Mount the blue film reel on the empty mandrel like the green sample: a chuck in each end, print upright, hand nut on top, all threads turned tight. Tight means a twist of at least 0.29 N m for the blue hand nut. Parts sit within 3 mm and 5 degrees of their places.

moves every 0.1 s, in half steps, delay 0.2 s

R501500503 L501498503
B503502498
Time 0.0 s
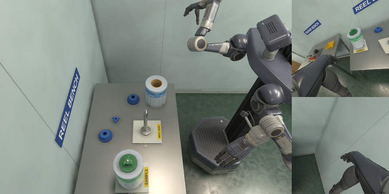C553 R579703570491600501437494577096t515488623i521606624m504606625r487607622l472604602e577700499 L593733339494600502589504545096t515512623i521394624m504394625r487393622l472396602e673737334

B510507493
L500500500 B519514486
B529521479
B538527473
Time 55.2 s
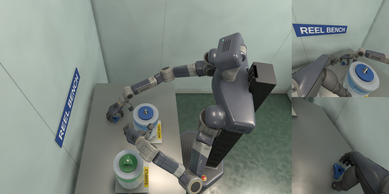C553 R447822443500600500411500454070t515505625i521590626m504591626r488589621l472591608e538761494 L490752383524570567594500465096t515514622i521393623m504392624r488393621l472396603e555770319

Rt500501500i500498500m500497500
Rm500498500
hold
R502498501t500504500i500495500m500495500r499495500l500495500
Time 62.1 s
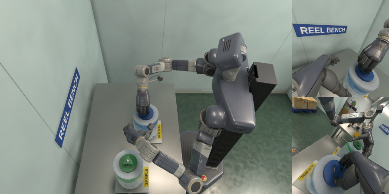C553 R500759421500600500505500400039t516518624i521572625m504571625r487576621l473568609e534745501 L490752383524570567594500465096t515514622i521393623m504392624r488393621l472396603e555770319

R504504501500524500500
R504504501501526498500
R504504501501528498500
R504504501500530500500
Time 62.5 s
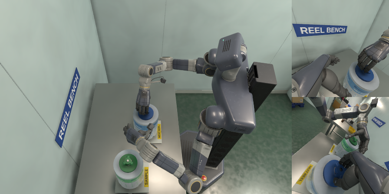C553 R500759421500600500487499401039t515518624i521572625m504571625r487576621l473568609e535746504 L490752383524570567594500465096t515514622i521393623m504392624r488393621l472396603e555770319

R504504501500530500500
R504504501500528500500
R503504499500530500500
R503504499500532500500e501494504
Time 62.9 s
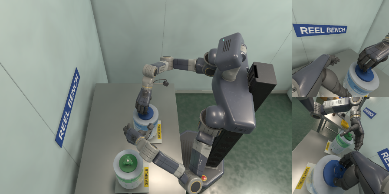C553 R500759420500600500466500406039t515518624i521572625m504571625r487576621l473568609e536746506 L490752383524570567594500465096t515514622i521393623m504392624r488393621l472396603e555770319

R504504499500532500500
R504504499501530498500
R503504499501530498500
R503504499500532500500t504523495i499488498
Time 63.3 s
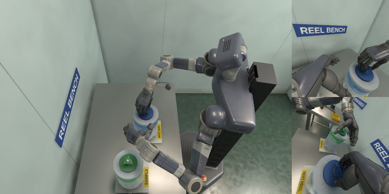C553 R501759420499600500446499416039t515518624i521571625m504571625r487576621l473568609e536745507 L490752383524570567594500465096t515514622i521393623m504392624r488393621l472396603e555770319

R504504499500532500500
R503504499500532500500
R503504499500532500500e492486491
R503504499500530500500
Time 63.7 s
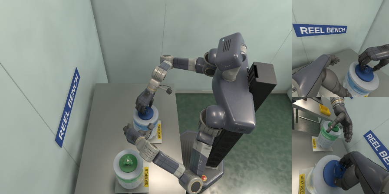C553 R501759420500600500428500430039t516518624i521572625m504571625r487576621l473568609e536744506 L490752383524570567594500465096t515514622i521393623m504392624r488393621l472396603e555770319

R503504499500530500500
R503504499501532498500
R503504497501530498500
R503504497502528501500
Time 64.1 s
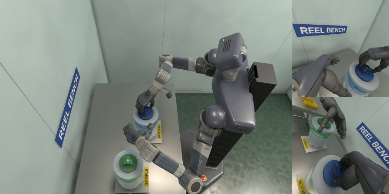C553 R501759420500600499414499448039t516518624i521572626m504571625r487576621l473568609e534742504 L490752383524570567594500465096t515514622i521393623m504392624r488393621l472396603e555770319

R503504499502528501500
R503504497500528500500
R503504499500518500500t502523495m501493498r500498500
hold
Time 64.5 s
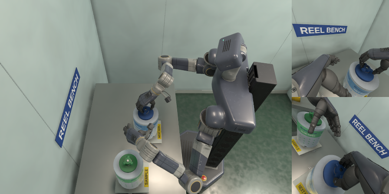C553 R501759419500600500405500468039t516518624i521571626m504571625r487576621l473568609e532740500 L490752383524570567594500465096t515514622i521393623m504392624r488393621l472396603e555770319

hold
Rt501517497i500491498m500495498
Rt500506499i500497499m500498499r500499500
Rt500499500i500501500m500501500r500501500l500501500
Rt500498500i500502500m500502500r500503500l500503500
Rt500497500i500503500m500504500r500504500l500504500
Rt500496500i500504500m500504500r500505500l500505500
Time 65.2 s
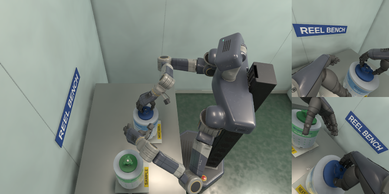C553 R501759419499600500403499476041t515516624i521572625m504571625r487576622l473568609e531740498 L490752383524570567594500465096t515514622i521393623m504392624r488393621l472396603e555770319

Rt500489500i500514500m500514500r500511500l500518500
Rt500493500i500512500m500512500r500508500
Rt500496500i500508500r500504500
hold
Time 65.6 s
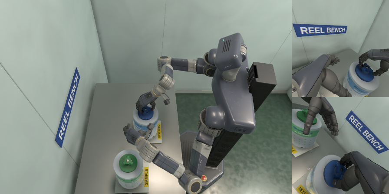C553 R501760419500600500403500475052t515511624i521578626m504578625r487583622l473577610e531740498 L490752383524570567594500465096t515514622i521393623m504392624r488393621l472396603e555770319

R501498504
R493498515
R483496526
R469496523500496500500e506496519
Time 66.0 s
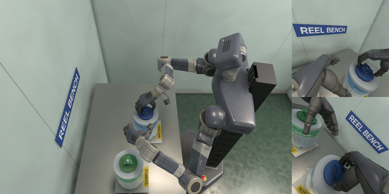C553 R501760419500600500403500476065t515507624i521586626m504587625r487587622l473589609e531740498 L490752383524570567594500465096t515514622i521393623m504392624r488393621l472396603e555770319

R465498510500492500500e503492511
R492500480500488500500
R518500453500486500500
R511498441500486500500
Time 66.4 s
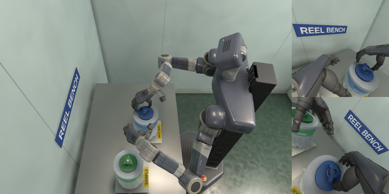C553 R494759423500600500404500472065t515507624i521586626m504587625r487587622l473589609e532739500 L490752383524570567594500465096t515514622i521393623m504392624r488393621l472396603e555770319

R490498442500488500500
R465498459499488502500t504502500
R449500481497486501500
R449500513497486501500t503506501
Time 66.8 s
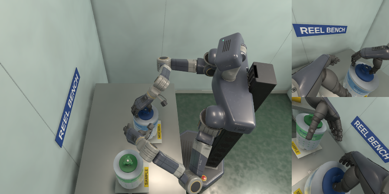C553 R495759412501600501407501463067t512504624i521586626m504587625r487587622l473589609e530738493 L490752383524570567594500465096t515514622i521393623m504392624r488393621l472396603e555770319

R461500540500486500500e508502532
R488500555500486500500t498506501e514506547
R517500556499486502500t496503500e520514555
R546500540499486502500t495500500
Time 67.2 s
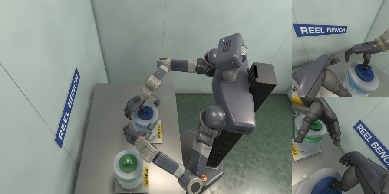C553 R485760412500600500412500453064t519508625i521586626m504587625r487587622l473589609e530738494 L490752383524570567594500465096t515514622i521393623m504392624r488393621l472396603e555770319

R561500518500486500500t496496499
R561500487501486498500t498494499
R551500462500486500500t500494499
R525500443500486500500t502494500
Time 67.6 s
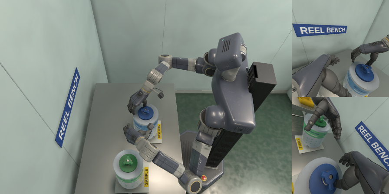C553 R491760420500600500417500444058t513513625i521586626m504587625r487587622l473589609e534741504 L490752383525570567594500465096t515514622i521393623m504392624r488393621l472396603e555770319

R499500439500486500500t504497500
R472500453500486500500t506500501e485486461
R454500474500488500500e491488476
R450498504500488500500t503505501e497494495
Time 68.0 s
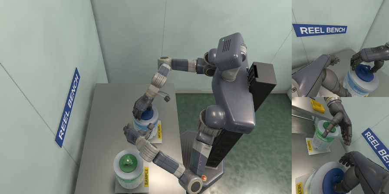C553 R497760410500600500424500435069t511503624i521586626m504587625r487587622l473589609e531741497 L490752383524570567594500465096t515514622i521393623m504392624r488393621l472396603e555770319

R456498532497486501500t499507500
R478500554497486501500t496506500
R507502561500486500500t494503500
R536500550500486500500t494498500
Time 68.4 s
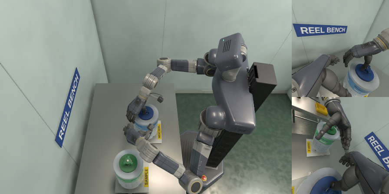C553 R487760408500600500431500428065t521507625i521586626m504587625r487587622l473589609e530740495 L490752383524570567594500465096t515514622i521393623m504392624r488393621l472396603e555770319

R558500528500486500500t496495500
R564500498500486500500t498494500e508510513
R556500470500486500500t500494500e497498495
R533500450500486500500t502495500
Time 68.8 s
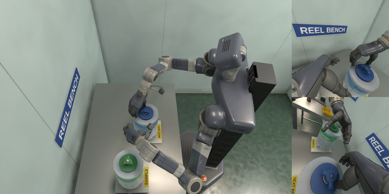C553 R493760418500600500438500421059t513512624i521586626m504587625r487587622l473589609e534744503 L490752383525570567594500465096t515514622i521393623m504392624r488393621l472396603e555770319

R509500440500486500500t505497500
R481500449500486500500t506501500
R458498467500486500500t505505500
R449498496499486502500t502507500
